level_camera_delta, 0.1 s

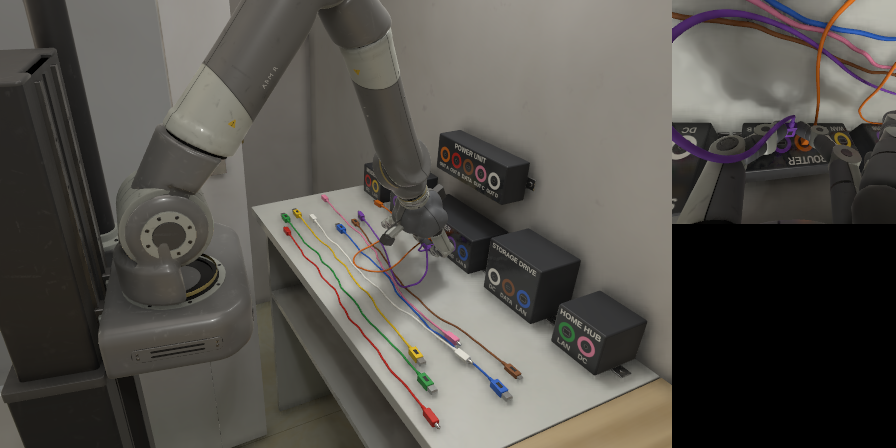R 211 595 1009, 33 86 39, -56 -15 82, 9, tips 0 -8 173, 30 124 157, 0 25 179, -30 123 158. Camera 648, 0 47 88, 100 0 0

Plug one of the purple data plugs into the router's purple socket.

R500500500500500500491t500526484i500501499m500452474r500502498
